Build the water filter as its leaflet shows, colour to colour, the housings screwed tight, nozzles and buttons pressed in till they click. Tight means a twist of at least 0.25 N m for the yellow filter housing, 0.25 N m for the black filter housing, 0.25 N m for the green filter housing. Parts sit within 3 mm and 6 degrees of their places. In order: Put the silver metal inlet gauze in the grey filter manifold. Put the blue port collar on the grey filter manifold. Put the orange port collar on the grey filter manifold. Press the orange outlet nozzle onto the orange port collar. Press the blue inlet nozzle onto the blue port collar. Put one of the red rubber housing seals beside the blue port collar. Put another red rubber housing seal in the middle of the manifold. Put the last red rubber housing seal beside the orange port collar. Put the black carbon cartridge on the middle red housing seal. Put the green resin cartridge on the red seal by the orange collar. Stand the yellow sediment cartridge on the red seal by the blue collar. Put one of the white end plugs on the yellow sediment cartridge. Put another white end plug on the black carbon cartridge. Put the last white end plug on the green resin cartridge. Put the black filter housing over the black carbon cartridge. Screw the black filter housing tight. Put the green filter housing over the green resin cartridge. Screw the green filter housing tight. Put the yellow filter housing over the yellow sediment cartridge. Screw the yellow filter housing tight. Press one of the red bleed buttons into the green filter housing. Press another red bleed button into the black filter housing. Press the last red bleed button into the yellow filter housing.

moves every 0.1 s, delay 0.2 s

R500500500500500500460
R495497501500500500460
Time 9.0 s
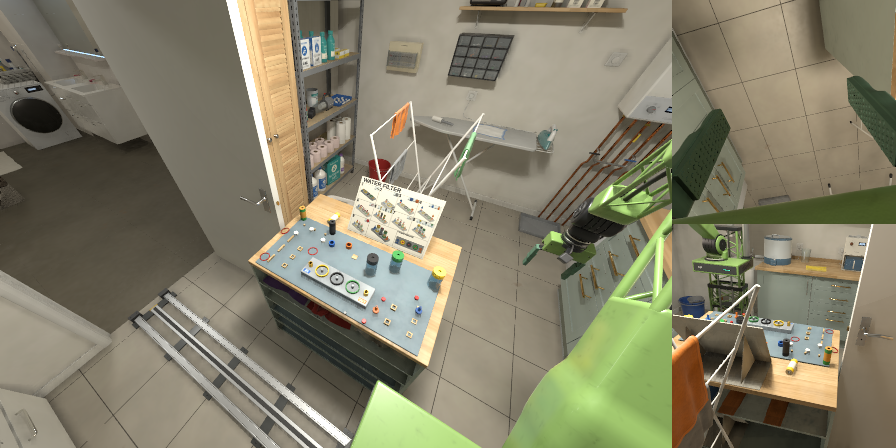C544 R684671373500600500415500552104e640512324 E531544

R487494502500500500460
R473498504500499500460
R459508506500498500460
R450517508500498500463
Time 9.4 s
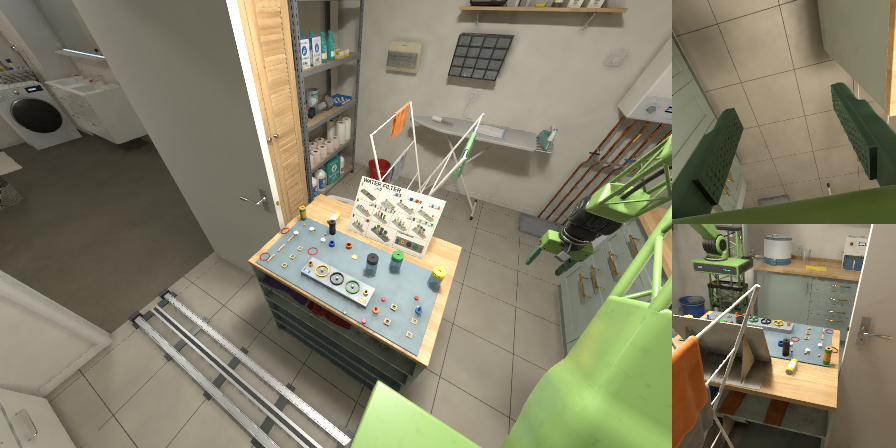C544 R678670374500600500414500552063e636510325 E531544

R446521508500498500500
R445523508500498500500
R445524508500498500500
R448526508500498501500
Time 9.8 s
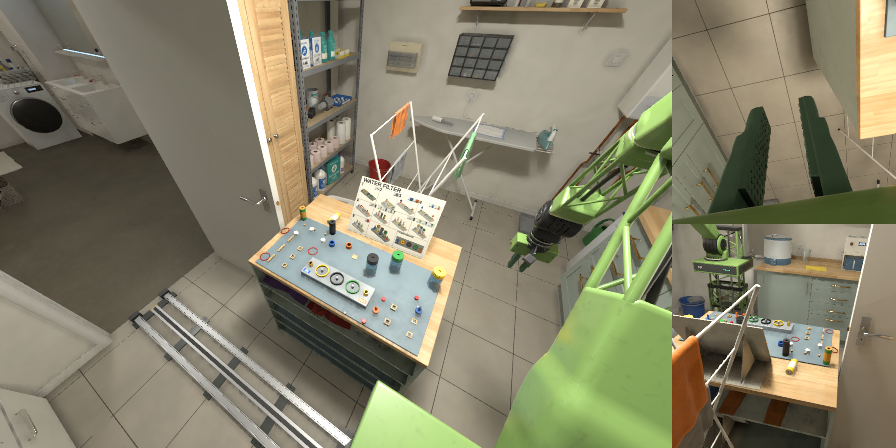C544 R656678377501600500413500549026e626511334 E531544

R451529507500498501500
R463530505500498500500
R478527503
R491518501
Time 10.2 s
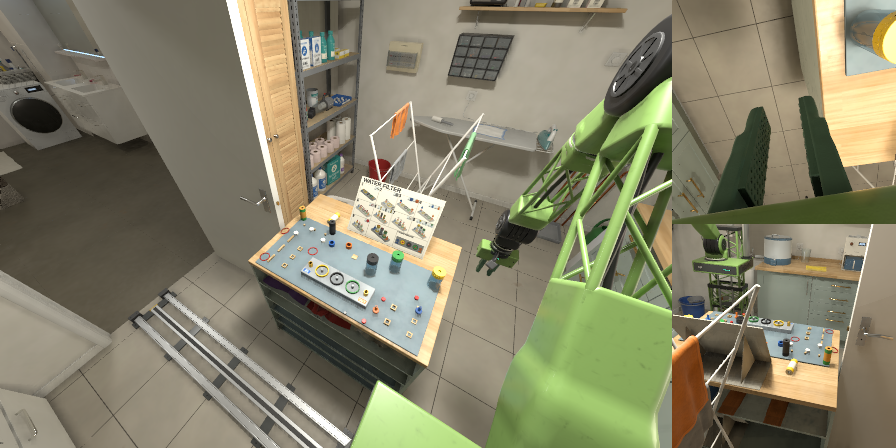C544 R635692380501600500411501546026e618518346 E531544

R497508500500500501500
R500501500
hold
hold
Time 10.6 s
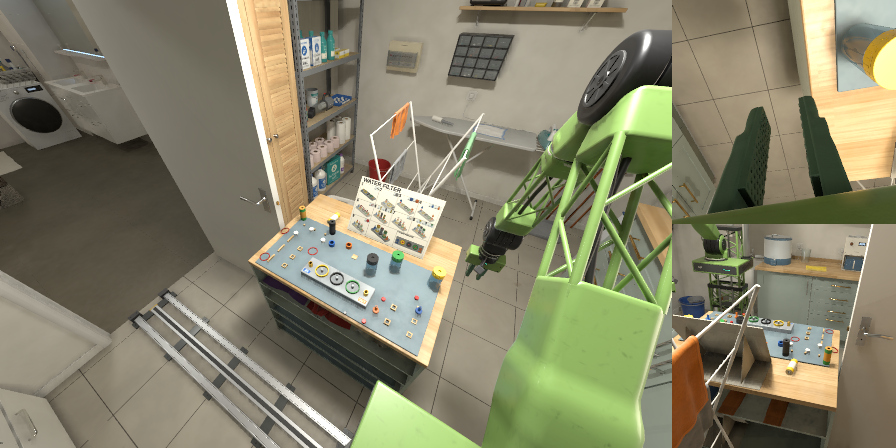C544 R634695381500600500411500546026e618521350 E531544

hold
B500500501
B500498507
B500495517
B500491529
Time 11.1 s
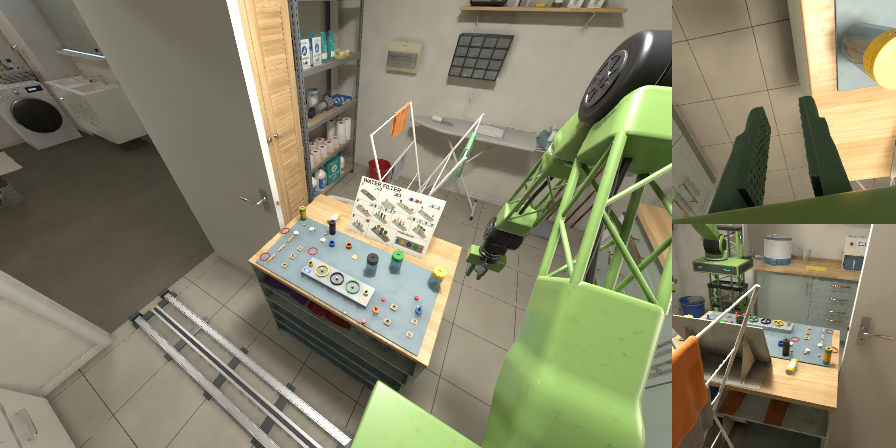C544 R634695381500600500411500546026e618521350 E531544

B500488540
B499484550
B498482559
B498479566
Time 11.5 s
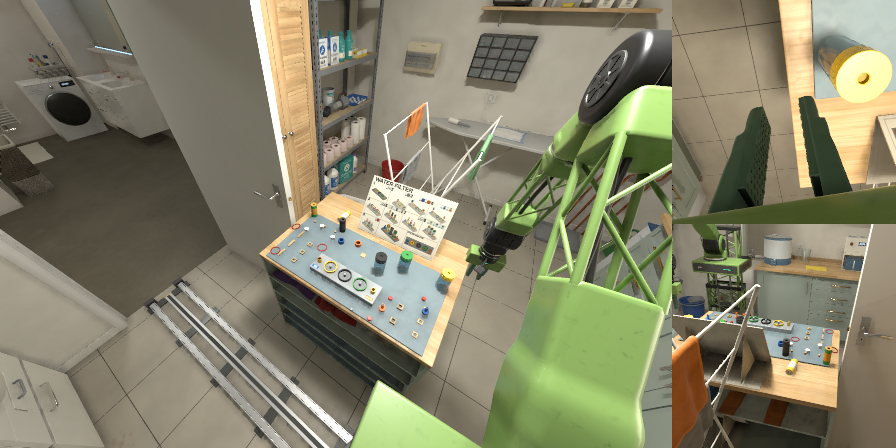C544 R634695381500600500411500546026e616521351 E531544

B496478572
B494477576
B494476579
B492476579
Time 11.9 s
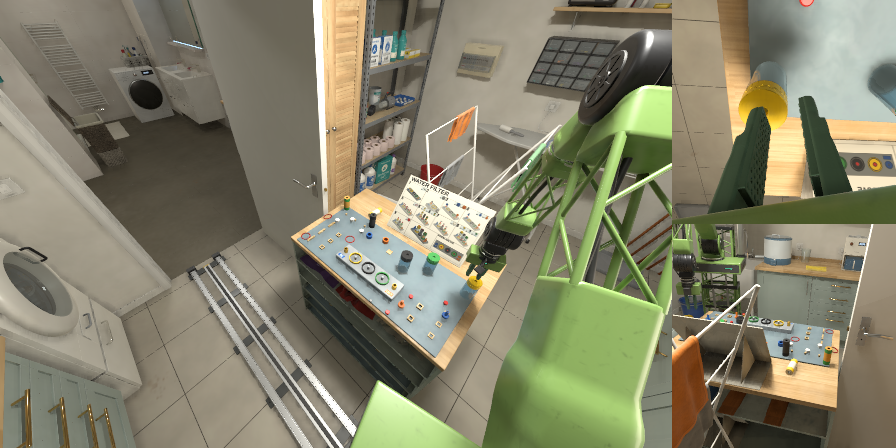C544 R634695381500600500411500546026e618521350 E531544

B490477577
B490479574
B489481570
B489484563
